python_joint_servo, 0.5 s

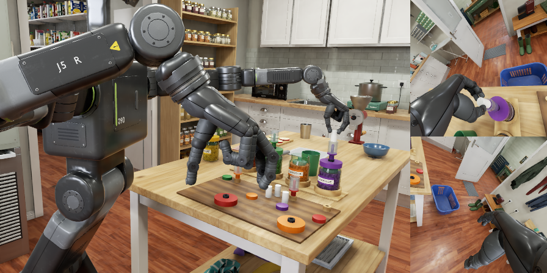R joints 71 82 -49 115 86 -76 18, 416 -364 315, 0 0 -100, 97 26 0, 91, tips 15 -6 124, 24 100 125, 6 100 125, -10 41 66, -21 39 60. L joints 95 42 -89 38 88 -59 2, 666 470 253, -2 -1 -100, -99 -12 2, 14, tips 15 -31 124, 24 -59 126, 7 -60 125, -10 -42 56, -22 -41 51. Torso joints 384. Base. Camera 497 -830 480, -24 95 -21, 97 25 3
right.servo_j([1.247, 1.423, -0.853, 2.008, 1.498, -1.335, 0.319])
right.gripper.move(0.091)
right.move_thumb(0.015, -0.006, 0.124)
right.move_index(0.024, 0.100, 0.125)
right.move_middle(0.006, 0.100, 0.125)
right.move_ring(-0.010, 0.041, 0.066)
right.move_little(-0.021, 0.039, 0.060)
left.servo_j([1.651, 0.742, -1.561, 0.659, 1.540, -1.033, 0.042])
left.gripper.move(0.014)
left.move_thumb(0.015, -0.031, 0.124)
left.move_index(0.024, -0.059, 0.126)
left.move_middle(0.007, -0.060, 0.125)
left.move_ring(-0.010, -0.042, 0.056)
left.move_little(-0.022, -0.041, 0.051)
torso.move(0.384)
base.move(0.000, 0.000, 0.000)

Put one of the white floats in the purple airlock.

right.move_thumb(0.015, -0.006, 0.125)
left.servo_j([1.602, 0.748, -1.551, 0.669, 1.532, -0.989, 0.048])
left.gripper.move(0.000)
left.move_thumb(0.017, -0.044, 0.120)
left.move_index(0.022, -0.051, 0.123)
left.move_middle(0.006, -0.055, 0.123)
left.move_ring(-0.010, -0.042, 0.057)
left.move_little(-0.021, -0.041, 0.051)
